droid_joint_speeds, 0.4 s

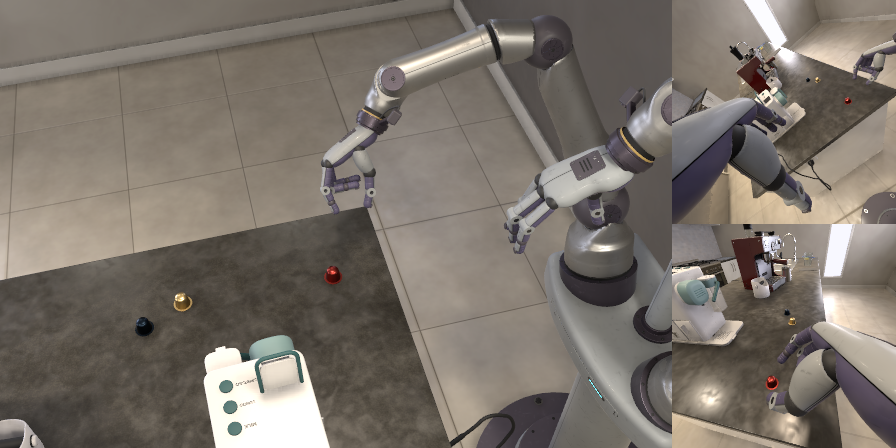R joints 11 12 91 24 41 -10, 524 -307 153, 5 61 -79, 99 -13 -4, 25, tips 17 19 137, 25 83 138, 5 36 99, -11 31 88. L joints -67 8 73 -39 94 48, 316 54 422, 0 0 -100, -99 13 0, 106, tips 17 12 136, 28 -115 137, 5 -116 138, -18 -116 134. Camera 791 680 1291, -15 -63 -76, -96 28 -4

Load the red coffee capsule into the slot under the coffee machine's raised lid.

[0.32, 0.52, -0.34, 0.59, 0.09, -0.59, 0.77, 0.000, 0.000, 0.000, 0.000, 0.000, 0.000, 0.000, 0.000, 0.000, 0.000, 0.000, 0.000, 0.00, 0.00, 0.00, 0.00, 0.00, 0.00, 0.00, 0.000, 0.000, 0.000, 0.000, 0.000, 0.000, 0.000, 0.000, 0.000, 0.000, 0.000, 0.000]
